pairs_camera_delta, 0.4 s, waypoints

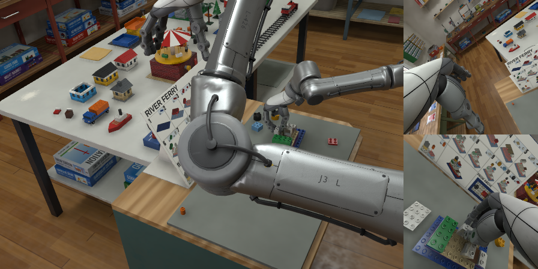R 268 -25 1441, 18 80 57, -89 -11 44, 10, tips 17 39 134, 25 65 135, 6 64 135, -11 46 60. L -42 -173 828, 7 80 60, 90 21 -37, 104, tips 9 10 133, 25 -112 135, 6 -113 135, -11 -113 131. Base. Camera 957, -6 -80 -60

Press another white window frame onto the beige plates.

R: position x=+7 y=+1 z=+3 rotation rx=+0.5 ry=-2.2 rz=+2.9 grip=-10 thumb thumb_x=+1 thumb_y=+28 thumb_z=-12 index index_x=-2 index_y=-16 index_z=-6 middle middle_x=+0 middle_y=-13 middle_z=-6 ring ring_x=+0 ring_y=-1 ring_z=+1 | L: position x=+0 y=+0 z=+0 | base forward=+0 left=+0 turn_left=+0.0
